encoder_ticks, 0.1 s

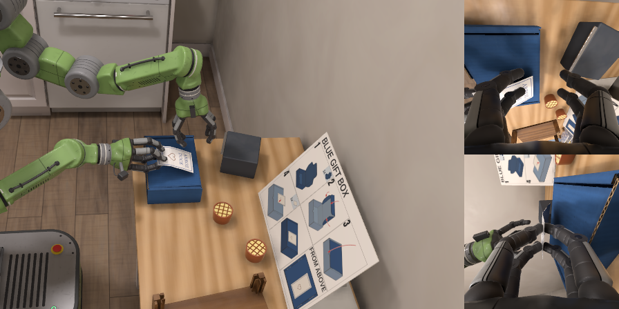R joints -33 -44 36 106 116 37 45, 499 -58 116, 98 12 -18, -18 -2 -98, 0, tips 19 -3 146, 18 8 147, -18 7 146, -18 -5 146. L joints -18 18 49 53 58 -137 -109, 605 -3 131, 18 -17 -97, 98 -1 18, 57, tips 18 37 146, 18 -37 147, -18 -37 147, -18 36 146. Torso joints 717. Base. Camera 360 -1131 1264, 22 67 -71, 98 -16 14
1674,1550,2461,3259,3372,2474,2555,0,19,-3,146,18,8,147,-18,7,146,-18,-5,146,1841,2258,2605,2651,2709,490,810,57,18,37,146,18,-37,147,-18,-37,147,-18,36,146,717,0,0,2048

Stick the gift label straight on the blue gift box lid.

1677,1529,2519,3245,3456,2537,2447,0,20,3,143,17,-9,138,-19,-5,141,-19,4,142,1787,2310,2551,2625,2619,527,818,58,19,37,146,18,-37,147,-18,-36,147,-18,37,146,717,0,0,2048
